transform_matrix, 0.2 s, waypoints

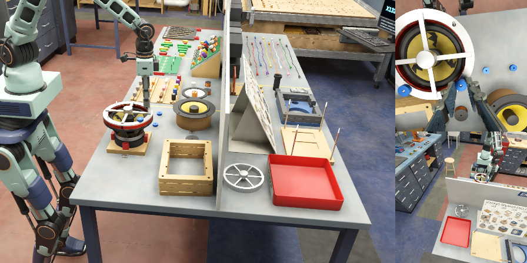R 486 42 174, 1 0 -100, -15 99 0, 23. Base. Camera 739 -1229 831, -3 85 -53, 100 6 4
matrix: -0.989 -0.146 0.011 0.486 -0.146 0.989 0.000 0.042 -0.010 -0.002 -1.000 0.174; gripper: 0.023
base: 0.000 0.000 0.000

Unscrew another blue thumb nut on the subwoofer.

gripper: 0.034
